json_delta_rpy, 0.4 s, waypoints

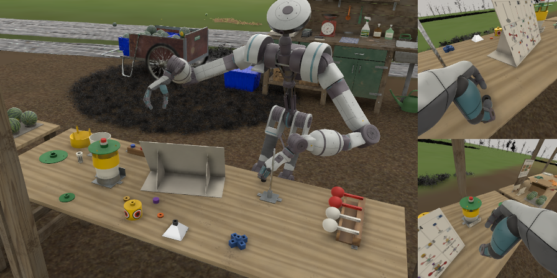R 746 -421 341, 26 27 -93, 70 -71 -1, 50, tips 21 23 153, 30 93 154, 6 93 154. L 576 177 34, -4 -43 -90, -100 7 1, 20, tips 24 -30 133, 25 -86 135, 9 -54 93. Base. Camera 2101 914 1085, -72 -52 -45, -59 81 1

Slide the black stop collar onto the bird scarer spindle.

{"right": {"position": {"x": -0.2, "y": -0.1, "z": -0.1}, "thumb": {"thumb_x": -0.1, "thumb_y": -0.1, "thumb_z": 0.0}, "index": {"index_x": 0.0, "index_y": 0.2, "index_z": 0.0}, "middle": {"middle_x": 0.0, "middle_y": 0.4, "middle_z": 0.3}}, "left": {"position": {"x": 1.5, "y": 1.0, "z": -38.4}, "rotation": {"roll": 0.0, "pitch": -0.2, "yaw": 0.2}, "thumb": {"thumb_x": 0.0, "thumb_y": 0.2, "thumb_z": 0.0}, "index": {"index_x": 0.0, "index_y": -0.2, "index_z": 0.1}, "middle": {"middle_x": 0.0, "middle_y": 0.0, "middle_z": 0.1}}, "base": {"forward": 0.2, "left": 0.0, "turn_left": 0.0}}
